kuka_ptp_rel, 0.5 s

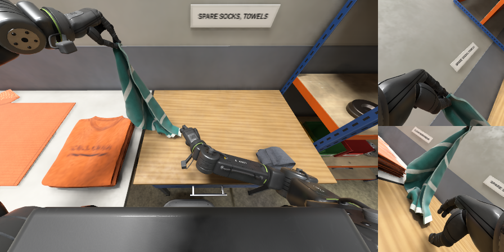R joints 26 31 -72 124 -23 -63 64, 426 20 882, 45 20 -87, 79 35 50, 44, tips 12 11 104, 20 68 106, 6 68 105, -9 34 55, -18 33 50. L joints 129 72 -114 115 81 -26 26, 559 225 1237, 52 -30 -80, -69 39 -61, 0, tips 17 -27 105, 20 -41 105, 6 -38 105, -9 -36 47, -19 -35 43. Torso joints 744. Base. Head 0 55. Camera 125 1 1403, 57 0 -82, 0 -100 0

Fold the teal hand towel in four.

R: PTP_REL {A1 -0.98, A2 -2.11, A3 -0.61, A4 -2.93, A5 -3.49, A6 1.39, A7 1.52}
R: GRIP(43.9)
